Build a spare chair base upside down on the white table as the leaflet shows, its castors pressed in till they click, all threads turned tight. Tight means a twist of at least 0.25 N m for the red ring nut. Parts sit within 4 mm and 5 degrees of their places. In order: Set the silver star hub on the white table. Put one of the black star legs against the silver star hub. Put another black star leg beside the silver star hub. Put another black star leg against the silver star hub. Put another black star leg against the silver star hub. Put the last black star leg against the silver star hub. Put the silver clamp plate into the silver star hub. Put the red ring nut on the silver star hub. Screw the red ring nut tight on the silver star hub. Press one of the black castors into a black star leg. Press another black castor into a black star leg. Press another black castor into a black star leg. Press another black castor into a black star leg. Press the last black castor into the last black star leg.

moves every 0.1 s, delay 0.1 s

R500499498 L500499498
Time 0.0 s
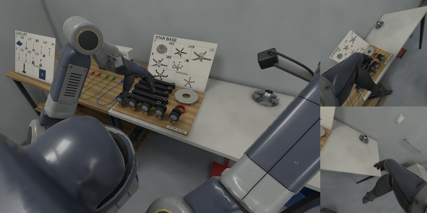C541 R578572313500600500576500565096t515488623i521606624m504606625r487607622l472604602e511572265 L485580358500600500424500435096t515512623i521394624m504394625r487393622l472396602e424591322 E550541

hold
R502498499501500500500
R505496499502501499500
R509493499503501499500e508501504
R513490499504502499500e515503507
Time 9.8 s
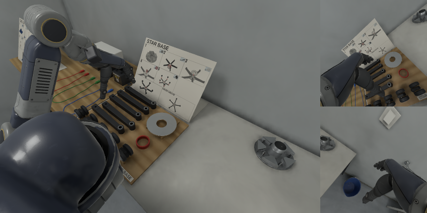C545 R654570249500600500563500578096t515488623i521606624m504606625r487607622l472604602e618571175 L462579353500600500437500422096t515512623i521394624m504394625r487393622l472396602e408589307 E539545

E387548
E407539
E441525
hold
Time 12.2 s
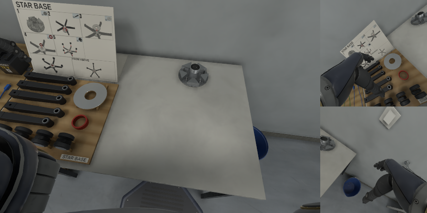C558 R625566326500600500515500599096t515488623i521606624m504606625r487607622l472604602e632567244 L408575322502600500482500402096t515512623i524395624m506394625r490460567l479461560e383586254 E509558

L516501527500507496500e500495522
L521502532499507495500e501494527
L526503536499508495500e503494532
L531505540499509495500e506495536
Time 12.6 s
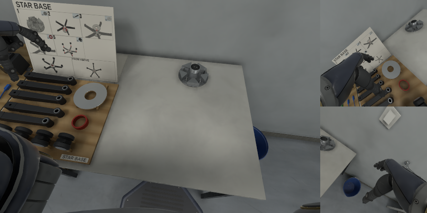C558 R625566326500600500515500599096t515488623i521606624m504606625r487607622l472604602e632567244 L416576335508600497472500404096t515512623i524395624m506394625r490460566l479461560e383584264 E509558

L536507542499510495500e509495538
L543509543499510495500e512494540
R500500499 L549511543498510496500e516493543
L554514543498510497500e521493545
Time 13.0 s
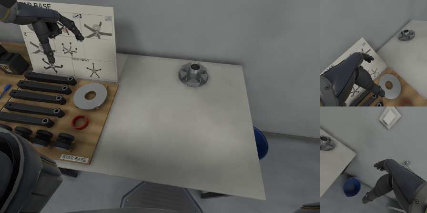C558 R625566326500600500515500599096t515488623i521606624m504606625r487607622l472604602e632567243 L434580354515599492457500410096t515512623i524395624m506394625r490460566l479461560e386581281 E509558

L559516541499510497500e525493544
L564518537499509498500e529494542
L567520533499509500500e534494541
L569521529500509501500e537493538
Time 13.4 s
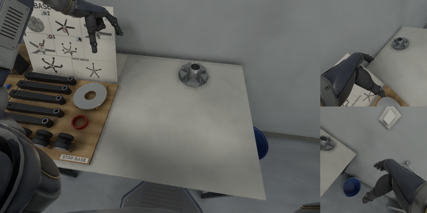C558 R625566325500600500515500599096t515488623i521606624m504606625r487607622l472604602e631567243 L460587372516598486444498417096t515512623i524395624m506394625r490460566l479461560e397577301 E509558

L570522524501508501500e540492535
L569522519502508502500e542493531
L567521515503508502500e544492528
L565520511504507503500e544492523
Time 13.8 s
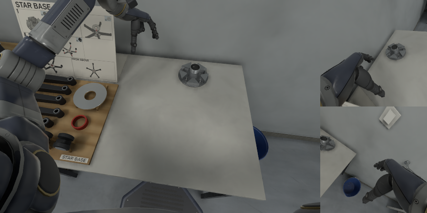C558 R624567325500600500515500599096t515488623i521606624m504606625r487607622l472604602e631567243 L491597383511598484433496425096t515512623i524395624m506394625r490460566l479461560e414573317 E509558

L562519506504506503500e545494519
L558517503505506503500e542494514
L552514501506506502500e541494512
L547511500506505502500e538495508
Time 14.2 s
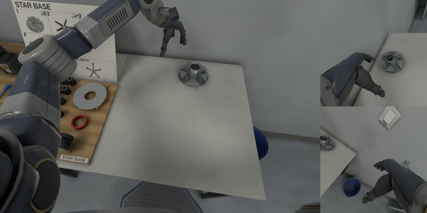C558 R624567325500600500515500599096t515488623i521606624m504606625r487607622l472604602e631567243 L517606386505599489426496432096t515512623i524395624m506394625r490460566l479461560e434570326 E509558

L541510498506504502500e533496505
L535507497505504502500e530496503
L529505497505504501500e525495502
L522503497504503500500
